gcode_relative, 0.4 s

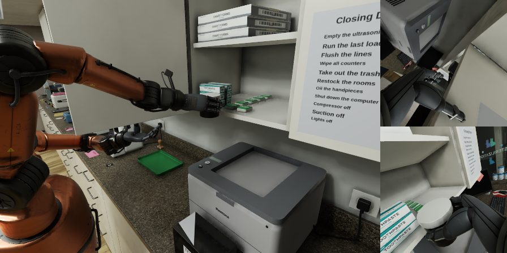R 580 -320 561, 89 29 -34, 31 -95 0, 65, tips 13 1 105, 18 79 105, 3 79 105, -11 78 102. L 435 -134 492, 24 -43 87, -49 72 49, 81, tips 13 10 103, 17 -89 104, 3 -90 105, -10 -90 102. Camera 92 -804 717, 60 73 -33, 76 -65 -4

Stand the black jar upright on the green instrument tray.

T1 G91 G1 X-2.1 Y26.9 Z-11.2 A-0.1 B0.0 C3.9 S50.3
T1 M100 (thumb) -1.0 -0.6 0.1
T2 G91 G1 X0.0 Y0.1 Z0.0
